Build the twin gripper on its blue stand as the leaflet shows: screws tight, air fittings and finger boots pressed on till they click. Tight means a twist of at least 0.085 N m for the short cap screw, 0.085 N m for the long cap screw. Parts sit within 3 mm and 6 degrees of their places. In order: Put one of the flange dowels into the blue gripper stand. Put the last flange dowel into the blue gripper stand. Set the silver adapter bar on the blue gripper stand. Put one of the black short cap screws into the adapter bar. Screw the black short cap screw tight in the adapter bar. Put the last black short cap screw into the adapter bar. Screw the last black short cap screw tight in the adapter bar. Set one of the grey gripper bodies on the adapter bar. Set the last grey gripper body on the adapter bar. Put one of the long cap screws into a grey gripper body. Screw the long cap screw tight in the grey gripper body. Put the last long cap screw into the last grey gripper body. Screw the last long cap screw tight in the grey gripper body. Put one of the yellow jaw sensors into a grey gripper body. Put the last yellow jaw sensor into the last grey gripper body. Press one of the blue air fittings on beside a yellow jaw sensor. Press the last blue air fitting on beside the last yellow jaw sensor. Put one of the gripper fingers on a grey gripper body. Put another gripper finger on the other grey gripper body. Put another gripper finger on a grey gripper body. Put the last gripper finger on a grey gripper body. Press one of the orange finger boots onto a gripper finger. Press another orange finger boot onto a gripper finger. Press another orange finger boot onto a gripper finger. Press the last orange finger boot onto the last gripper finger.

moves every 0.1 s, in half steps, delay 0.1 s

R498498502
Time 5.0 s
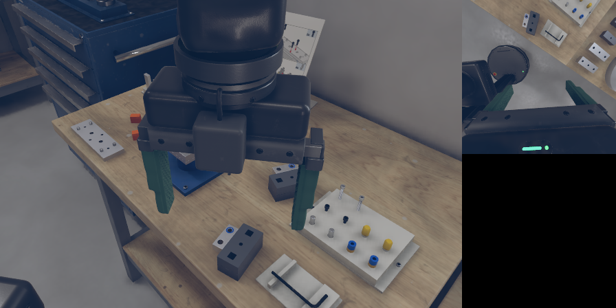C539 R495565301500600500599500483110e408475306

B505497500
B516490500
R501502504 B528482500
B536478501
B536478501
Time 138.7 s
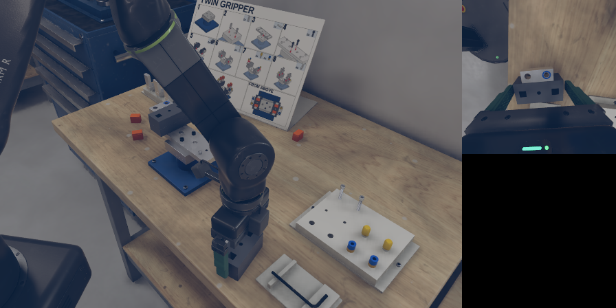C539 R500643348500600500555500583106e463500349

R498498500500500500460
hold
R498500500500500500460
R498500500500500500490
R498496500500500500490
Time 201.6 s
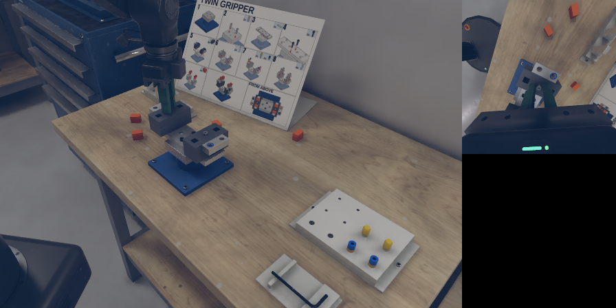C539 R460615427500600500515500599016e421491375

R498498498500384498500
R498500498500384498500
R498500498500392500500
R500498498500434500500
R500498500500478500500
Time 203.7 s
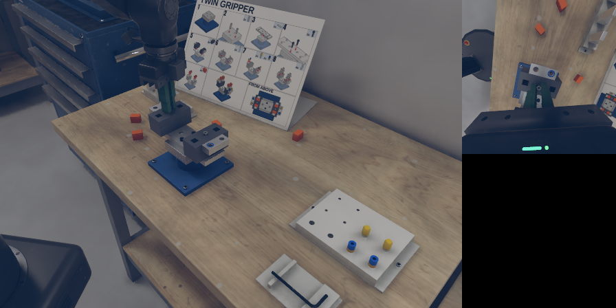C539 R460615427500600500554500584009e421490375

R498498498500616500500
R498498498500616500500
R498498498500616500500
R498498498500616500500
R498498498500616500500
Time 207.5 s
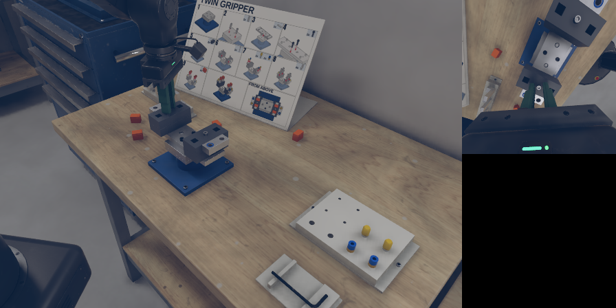C539 R460615427500600500484500401016e421490375

R500500500500384500500
R498498500500384500500
R498498498500384500500
R498498498500384500500
R498498498500384500500
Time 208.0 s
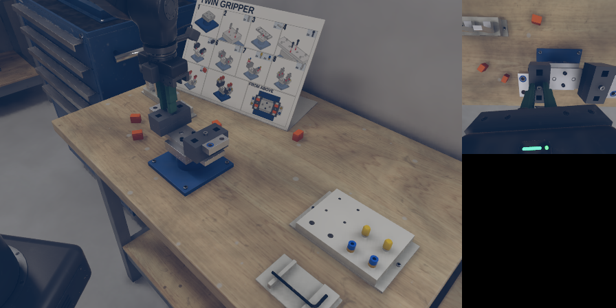C539 R460615427500600500582500443016e421490375

R498498498500384500500
R500500498500384500500
R500500500500384500500
R498498500500384500500
R498498498500384500500
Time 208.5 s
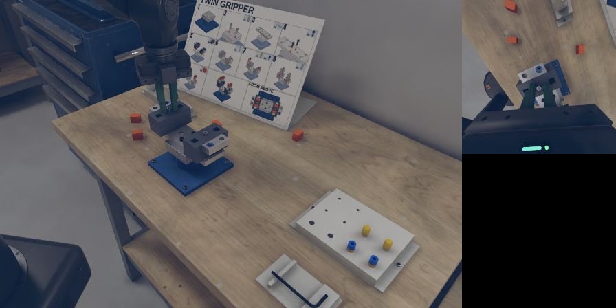C539 R460615427500600500587500549016e421491375

R498498498500384500500
R498498498500384500500
R498498498500384500500
R500498498500384500500
R500500498502384500500
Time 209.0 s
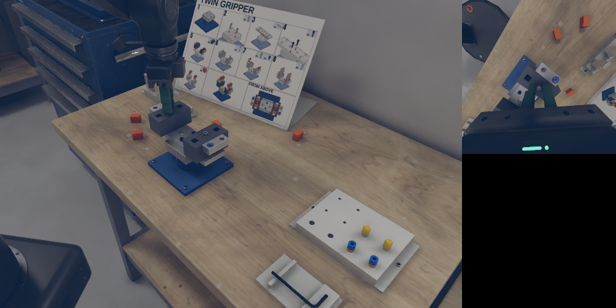C539 R460615427500600500494500600016e421491375

R498500498502384500500
R498498498500392500500
R498498500500432500500
hold
hold
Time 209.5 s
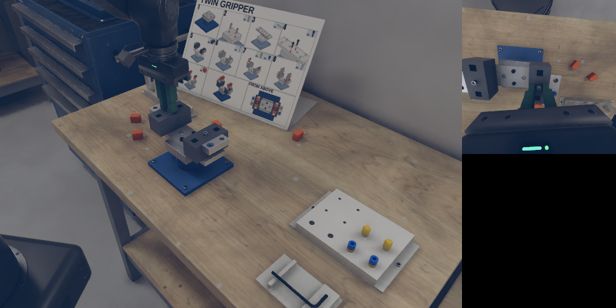C539 R460615427500600500420500560016e421491375

hold
R500498498500500500484
hold
hold
hold
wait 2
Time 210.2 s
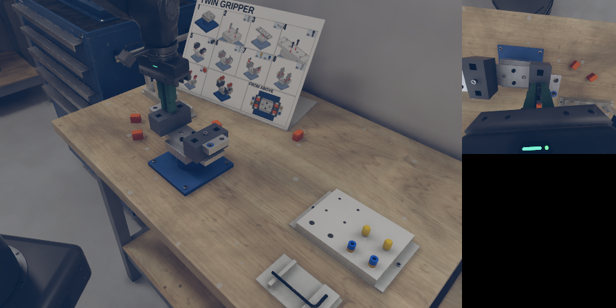C539 R460615427500600500420500560009e421491375

R498498498500526498500
R498498498500574498500
R498498498500606500500
R498498498500614500500
R498498498500616500500
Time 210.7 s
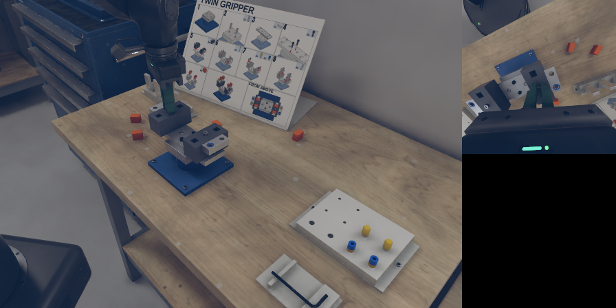C539 R460615427500600500468500595009e421490375

R498498498500616500500
R498498498500616500500
R498498500500616500500
R498498500500616500500
R498498500500616500500
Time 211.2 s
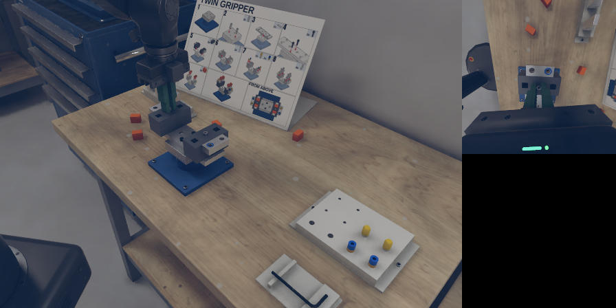C539 R460615427500600500571500570009e421491375

R498498500500616500500
R498498500500616500500
R498498500500616500500
R498498500500616500500
R498498500500616498500
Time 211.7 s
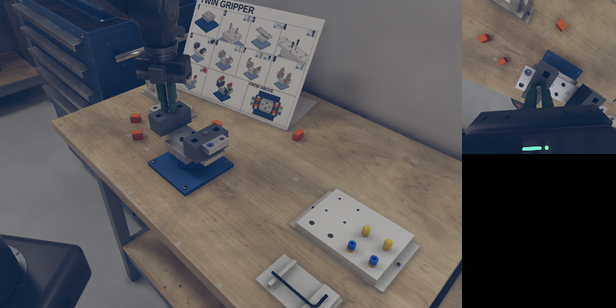C539 R460615427500600500594500466009e421491375

R498498500500618498500
R498498500502618500500
R498498500502616500500
R498498498502616500500
R498498498500616500500
